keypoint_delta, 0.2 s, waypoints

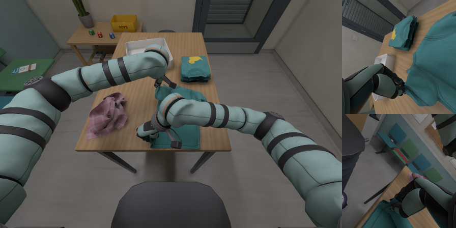R -82 454 177, 0 100 0, -100 0 0, 0, tips 13 26 104, 18 37 104, 3 36 104. L -60 414 419, -30 95 1, -30 -8 -95, 0, tips 13 -33 105, 18 -44 106, 4 -31 101. Base. Head 0 48. Camera 1318, 0 84 54, 100 0 0

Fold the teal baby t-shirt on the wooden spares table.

R493497500500501500500501500t505533484i497480487m501491494 L486497501484494499482494500t505464479i496527485m501504497
